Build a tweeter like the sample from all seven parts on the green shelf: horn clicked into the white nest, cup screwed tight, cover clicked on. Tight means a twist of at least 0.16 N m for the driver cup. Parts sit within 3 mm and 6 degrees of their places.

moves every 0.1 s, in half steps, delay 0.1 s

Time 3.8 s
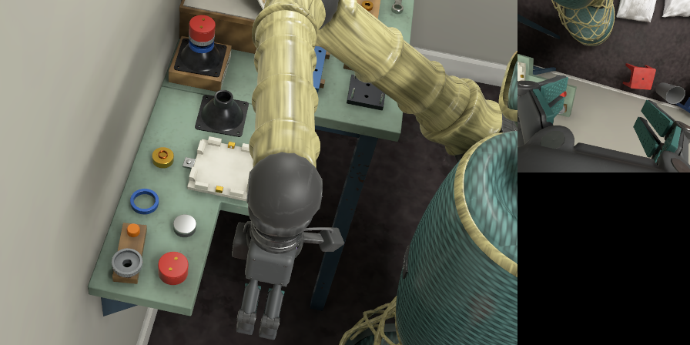C552 R527742384500600500481500402112e540711499

hold
R499504515
R497510535500500500495
R494518564
R491524587500500500497
R491528598
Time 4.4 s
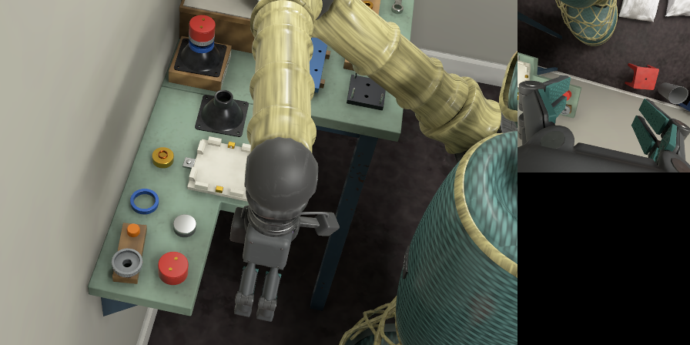C552 R526745394500600500481500402105e540713507

R492528602500500500496
R491530600
R490528602502500500497
R490528602
R492528602502500500497
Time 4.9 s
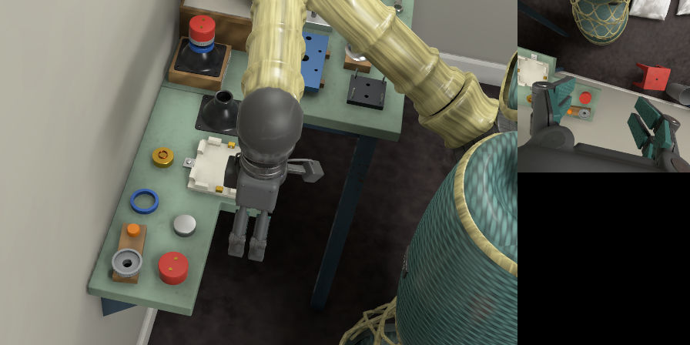C552 R524753421500600500481500402096e541720534

R491530600
R491530600500500500496e543516591
R490528602e555506591
R492526602502500500497e550516588
R489530600
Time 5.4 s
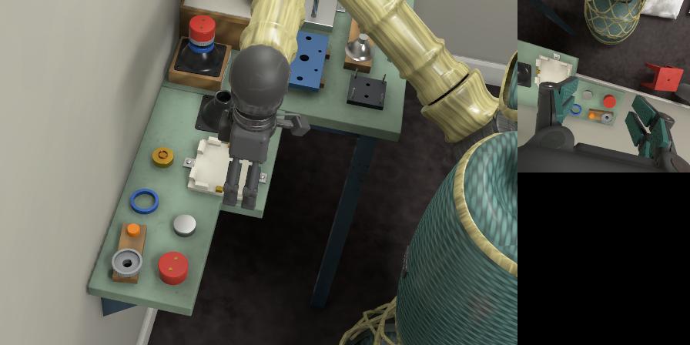C552 R522761449499600500481499402086e551727560

R489530600502500500497
R492528602500500500500
R492528602500500500496
R489530600
R491530600502500500497
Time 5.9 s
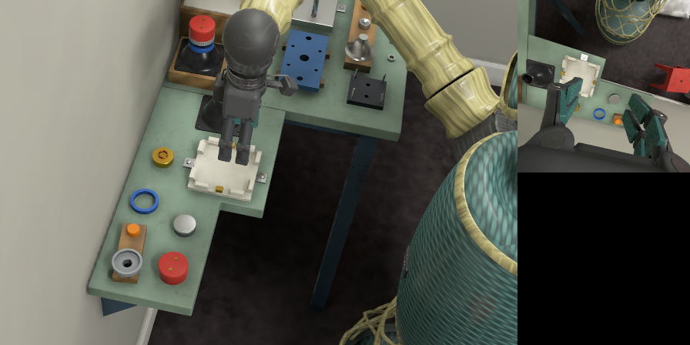C552 R519770477500600499482499402078e564737583

R491528600e563528563
R491528600502500500496e570518557
R491528600
R490528602502500500497
R490530602
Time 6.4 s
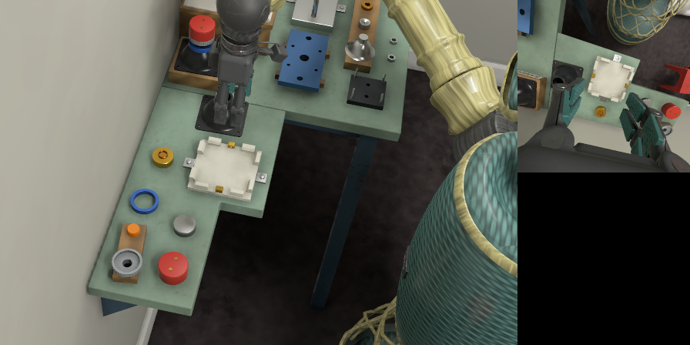C552 R517778504500600500482500402068e581746599

R491530600500500502497
R492534593
R491544587
R492550563502500500500
R496550531
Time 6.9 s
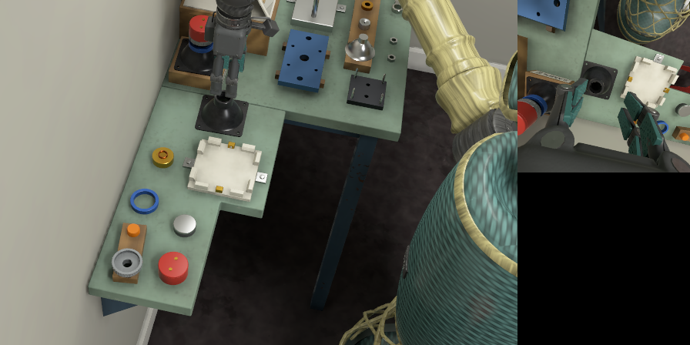C552 R514789530500600499482499402064e597757611

R500542510e506526509
R500528502
R500518500
R500510498
R499504496
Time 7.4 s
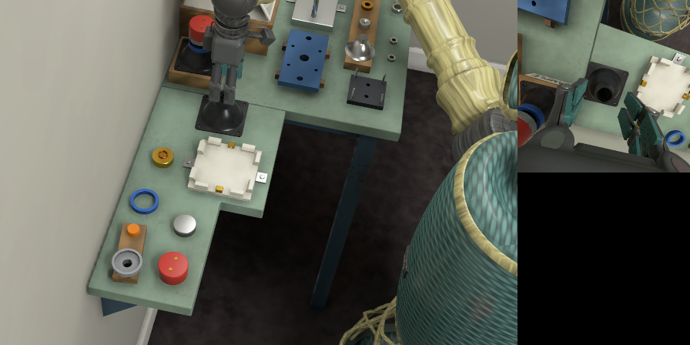C552 R514798533500600500482500402064e599763614

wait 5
R500498498
hold
hold
R500502498
R500516498
R500532500
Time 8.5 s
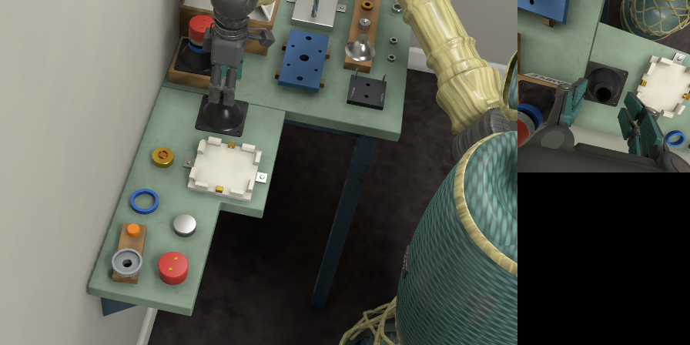C552 R514798533500600500482500402064e599763614

R500534500
R500528500
R502518498
R502510498
R500504500
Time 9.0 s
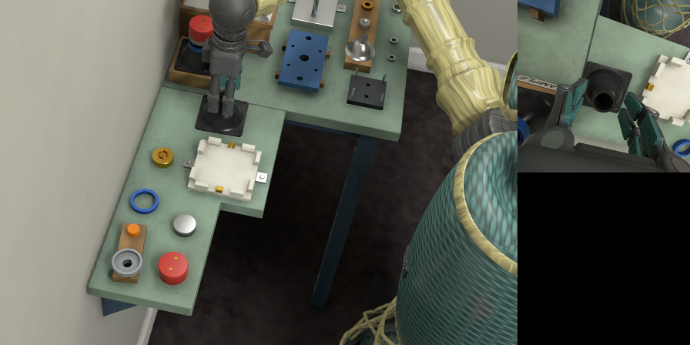C552 R514805533500600500482500402064e600765614

hold
hold
R500498498500500500463
hold
hold
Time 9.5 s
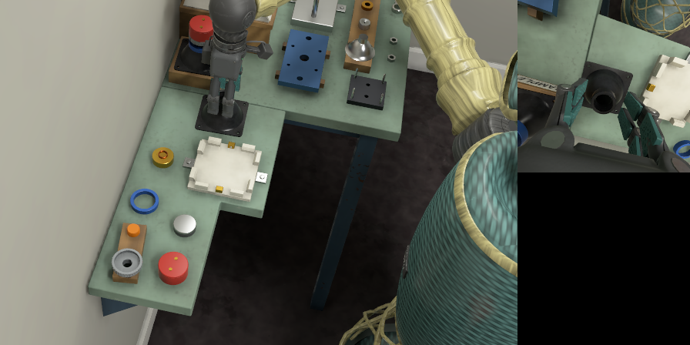C552 R514806533500600500482500402063e600765614

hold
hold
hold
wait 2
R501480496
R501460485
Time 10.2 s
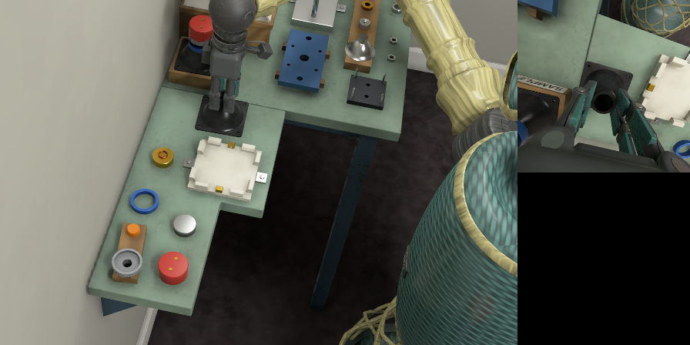C552 R514806533500600500482500402036e600765614

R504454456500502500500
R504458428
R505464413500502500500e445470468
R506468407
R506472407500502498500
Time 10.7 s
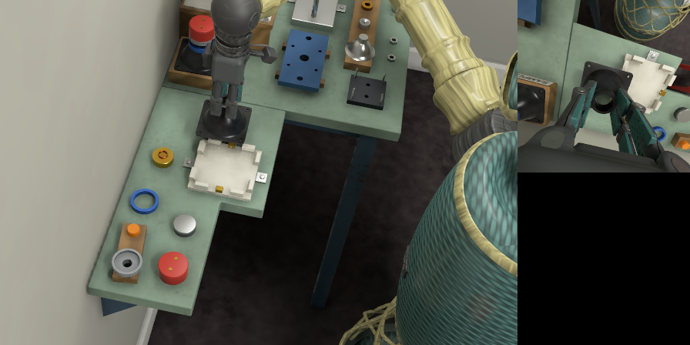C552 R515794517499600500480500402036e591758609

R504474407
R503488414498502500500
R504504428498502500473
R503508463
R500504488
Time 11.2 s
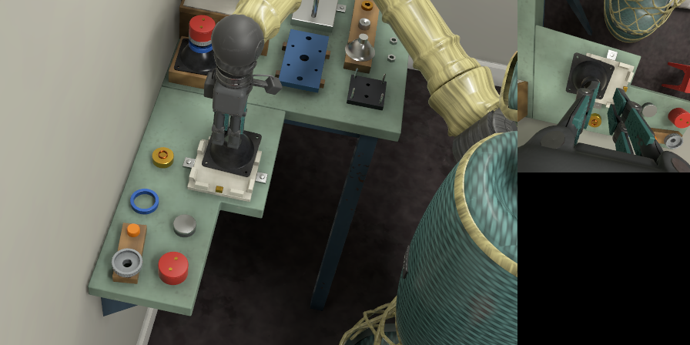C552 R516791495500600501479501402022e576749598

hold
R500500500500500500540
R500502502504500499540
R504504507509500496540
R504506511513502493538
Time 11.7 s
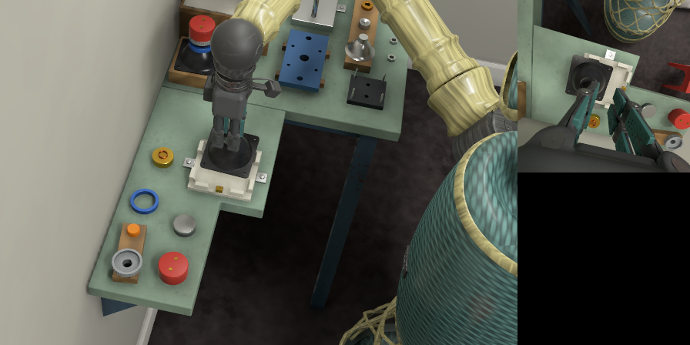C552 R516792495501600502479502402040e575749597

R503508514517502493500
R503508514517502495500
R504506511513500495500e495478487
R503504505507500496500e500478490
hold
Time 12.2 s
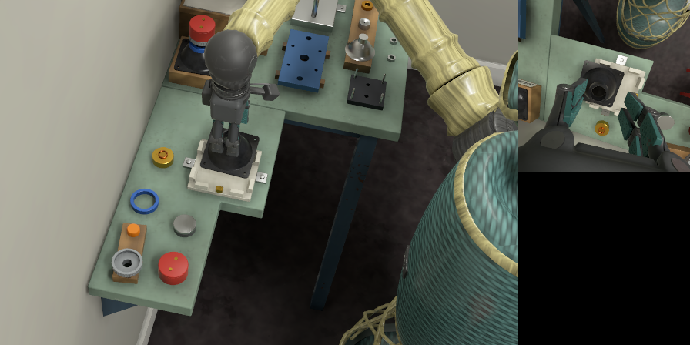C552 R517794499507599515478516404065e573745594

hold
R500498500
hold
hold
R500500500
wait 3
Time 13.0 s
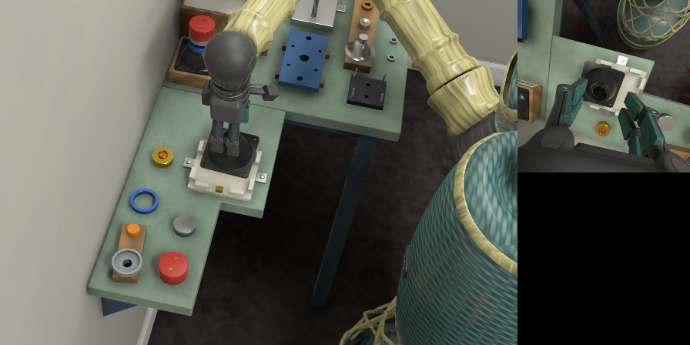C552 R517794499507599515478516404065e573743593

hold
hold
R500502500
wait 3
R504514509503500504500
R506530519504500507500
R505536517
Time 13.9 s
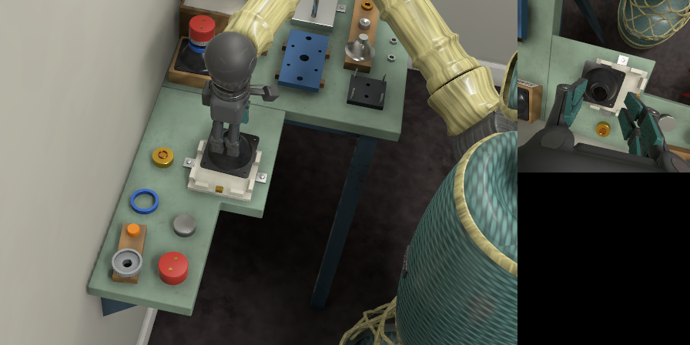C552 R517795500506599516478517404065e574744594

R502532510
R500520502
R502512500
hold
hold
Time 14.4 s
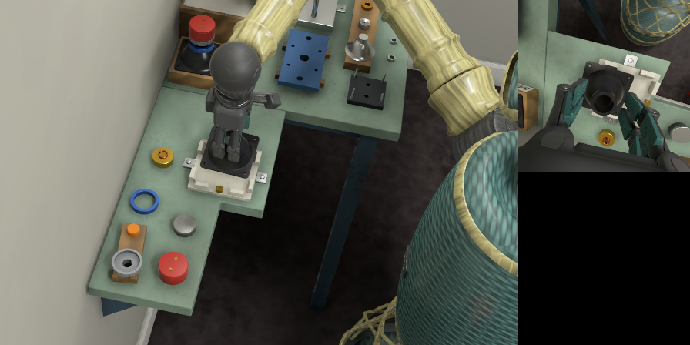C552 R518802502504599517478517404065e575747597

R500500500500500500463
hold
hold
hold
R500500498
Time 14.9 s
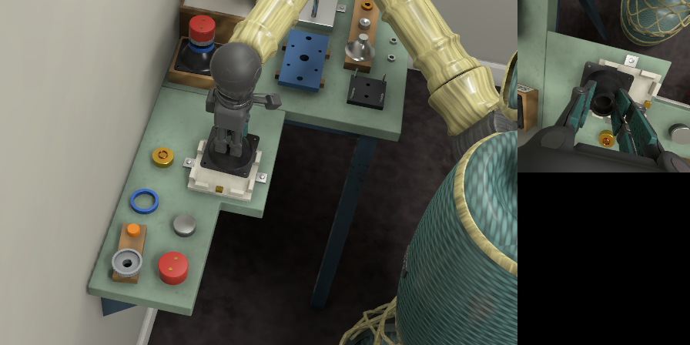C552 R518803502504599517478517404036e575747597

hold
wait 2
R500492498
R499486496498498500500
R498480492492498502500
R497480486486498503500
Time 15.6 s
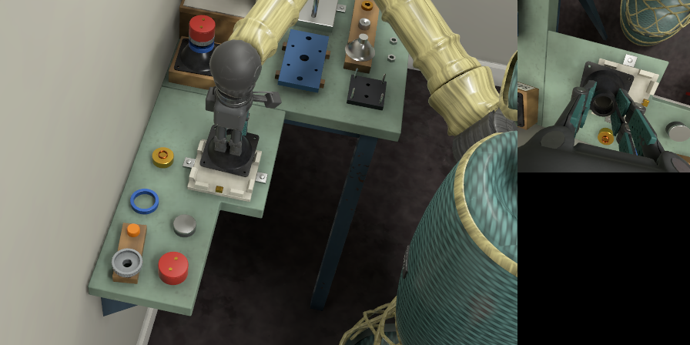C552 R518801502503599515478516404036e575747596

R496484478482496503500
R495490474482494503500
R496496478486494503500
R497498486490496502500
R498500492
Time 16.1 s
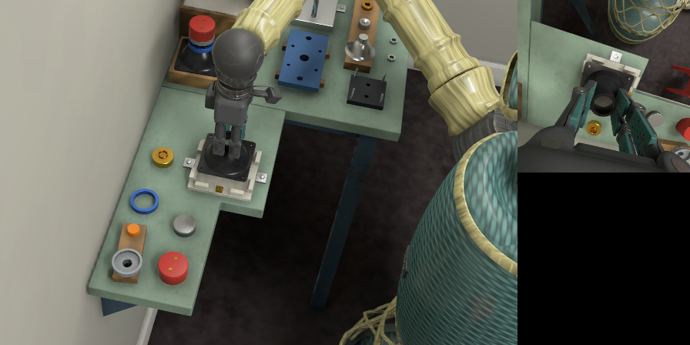C552 R517798497500600502482502402036e577748598

R499500496498500500500
hold
R500498500
hold
hold
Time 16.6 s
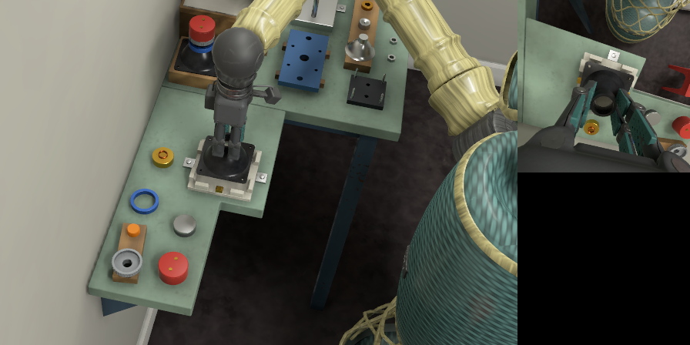C552 R516798496500600500482500402036e577749599

hold
R502514498
R502526500e495518503
R500530500
R500528500
R502526498500498500500
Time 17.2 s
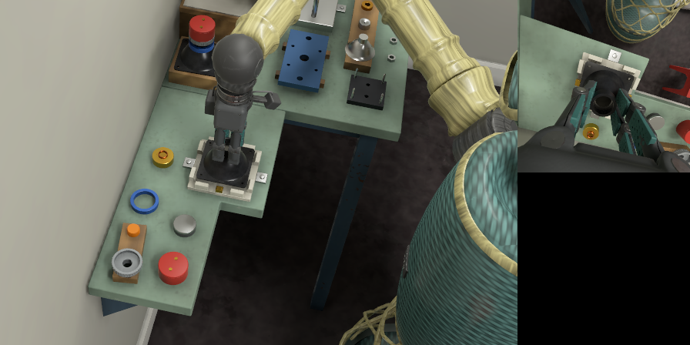C552 R516802496500600500482500402036e577752599

R502526500
R500528500
R500534500
hold
R500530500
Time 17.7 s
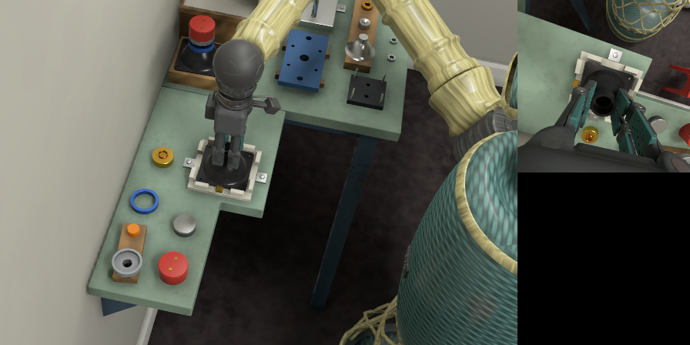C552 R516805496499600500483500401036e576753600

R500518500
R500504500
R502498500
R502492500
hold
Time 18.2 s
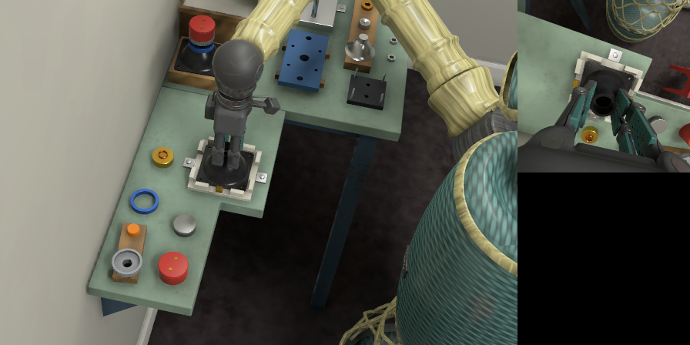C552 R516805496499600500483500401036e577752599

hold
R500496500500500498520
R500500500
hold
hold
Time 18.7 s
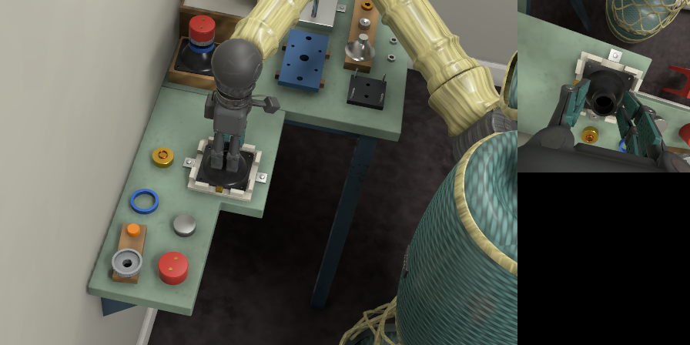C552 R517805496500600500483500401056e577752599

hold
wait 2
R500476498
R495454495500500500503
R469458478
R441480459e446486456
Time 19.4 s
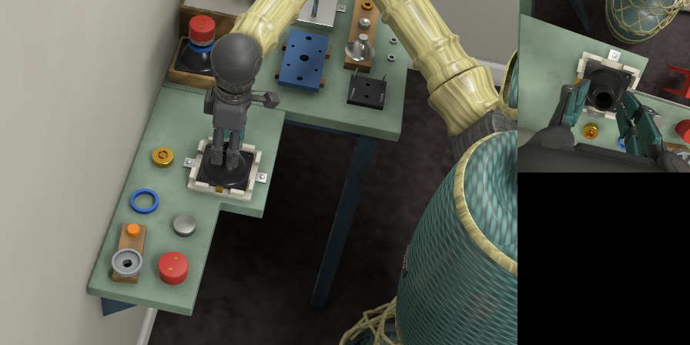C552 R516800496500600500483500401060e576750599

R420502446e430494445
R415516443500502502505e424500437
R413520442500502502500
R413524442
R420532446500500502503
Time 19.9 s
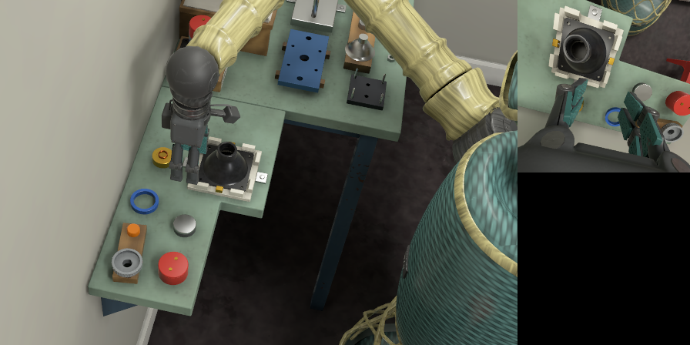C552 R496800483501600500482500402064e559748584

R434538454
R460540473
R484536491
R498524500
R500514500
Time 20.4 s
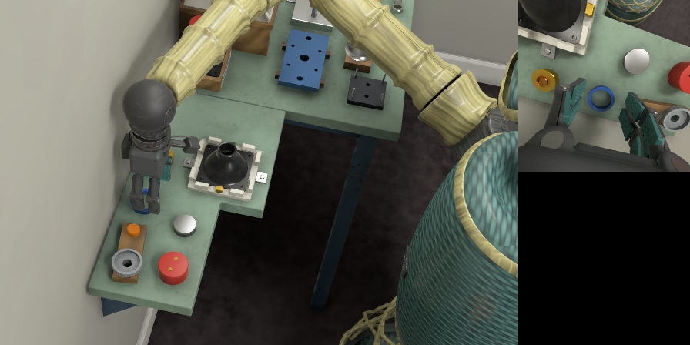C552 R481809473501600501482501402067e547751573

R500506498
hold
hold
hold
hold
R500512502
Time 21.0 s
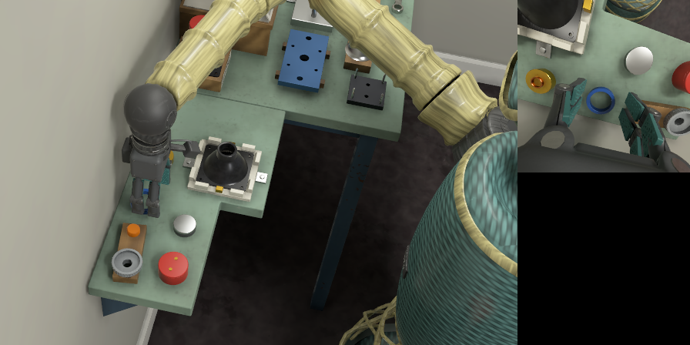C552 R481811473500600500482500402067e547752573

R500524502
R500526502
R500518500
R500512498
R500508498
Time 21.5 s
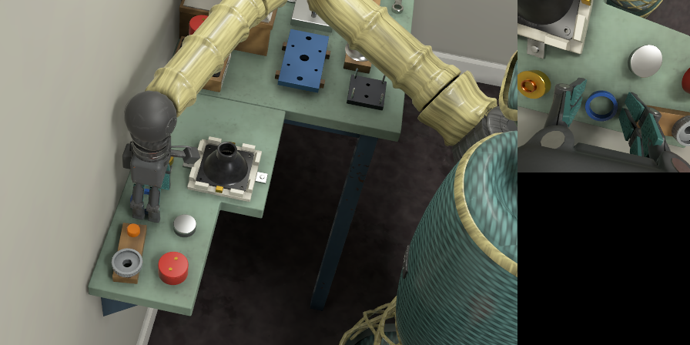C552 R481816473500600500482500402067e547754574

hold
hold
R500500500500502500475
R500500500
hold
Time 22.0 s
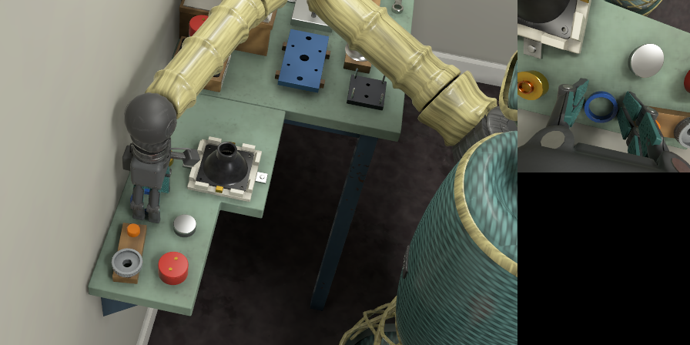C552 R481817473500600500481500402053e547754573

hold
hold
hold
R500478500
R502452502e506486501
R515430505
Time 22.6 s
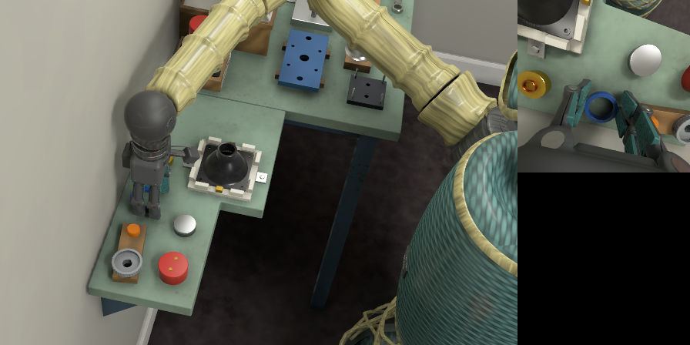C552 R481814474500600500481500402052e547754573

R529420515
R551430529
R569448539
R581464547
R583470549
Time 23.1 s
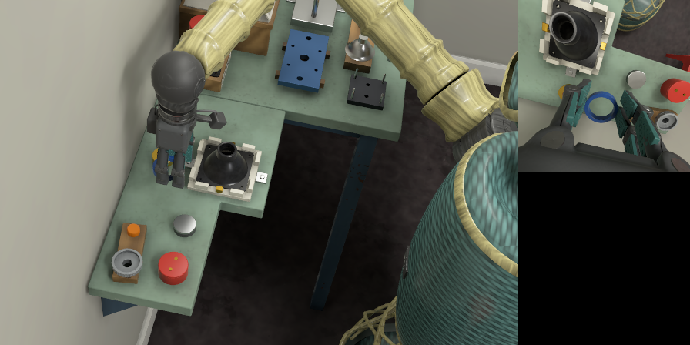C552 R494797481499600500481500402052e556746580

R585470548
R583472547
R578484546e561510551
R571500539
R543522524
